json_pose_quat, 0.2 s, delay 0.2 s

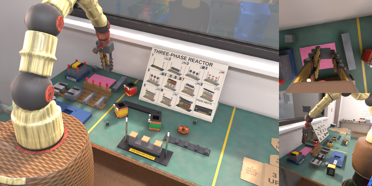R 748 183 109, 23 2 -97, -6 -100 -3, 29. Base. Camera -444 -601 878, 75 35 -56, 46 -89 6
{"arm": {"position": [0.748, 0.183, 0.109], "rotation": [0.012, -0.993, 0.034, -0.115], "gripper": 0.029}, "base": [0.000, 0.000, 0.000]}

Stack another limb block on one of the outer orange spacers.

{"arm": {"position": [0.683, 0.098, 0.110], "rotation": [-0.003, -0.984, 0.152, -0.096], "gripper": 0.000}}
